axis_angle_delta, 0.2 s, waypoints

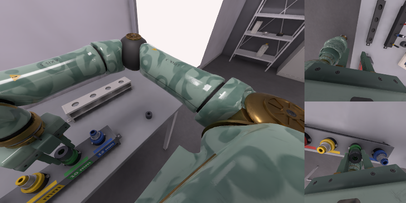R 407 53 991, 0 0 -100, 43 -90 0, 35. L 309 399 1052, 0 0 -100, 100 -6 0, 35. Base. Head -46 46. Camera 149 -57 1310, 49 -50 -72, -72 -70 0

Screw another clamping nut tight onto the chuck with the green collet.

right position: -0.1 0.0 0.0; rotation: 0.00 0.00 -1.00 27.3; gripper: 0.0
left position: 0.0 0.0 0.0
base: 0.0 0.0 0.0
head: 0.4 0.0
